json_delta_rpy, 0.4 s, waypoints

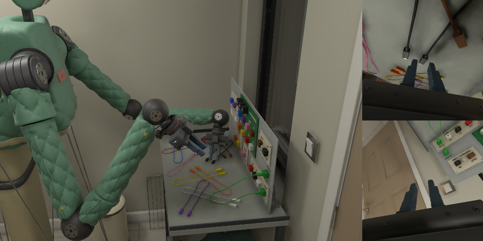R 666 -400 367, 72 -7 -69, 29 93 21, 24. L 804 76 27, -24 -49 -84, 89 -45 0, 24. Base. Camera 501 -1434 983, 8 90 -44, 99 -10 -2

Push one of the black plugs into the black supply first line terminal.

{"right": {"position": {"x": 0.2, "y": 0.2, "z": 0.0}}, "left": {"position": {"x": 0.2, "y": -0.5, "z": -9.2}, "rotation": {"roll": -0.2, "pitch": 0.2, "yaw": 0.2}}}
